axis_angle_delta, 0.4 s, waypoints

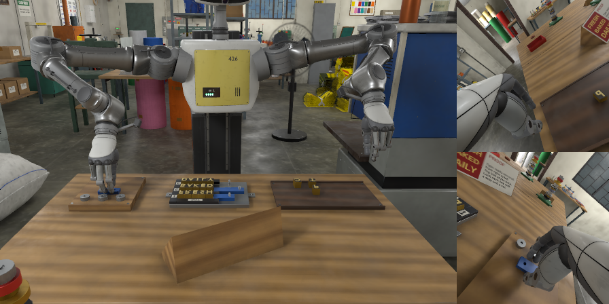R 524 -386 43, 2 0 -100, 99 -14 2, 28, tips 15 28 134, 26 73 136, 7 73 135, -11 44 71. L 604 371 132, 0 0 -100, -100 9 0, 14, tips 15 -29 134, 16 -73 136, 7 -47 80, -11 -43 71. Base. Camera 1478 -184 478, -93 14 -34, 15 99 0

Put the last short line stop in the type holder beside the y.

right position: 0.1 0.0 -1.1; rotation: -0.41 -0.07 0.91 0.3; gripper: 2.8; thumb: 0.0 0.0 0.0; index: 0.0 -0.1 0.0; middle: 0.0 0.0 0.1; ring: 0.0 0.0 0.0
left position: 0.0 0.0 0.0; gripper: 1.5; thumb: 0.0 0.0 0.0; index: 0.0 0.0 0.0; middle: 0.0 0.0 0.0; ring: 0.0 0.0 0.0
base: 0.0 0.0 0.0
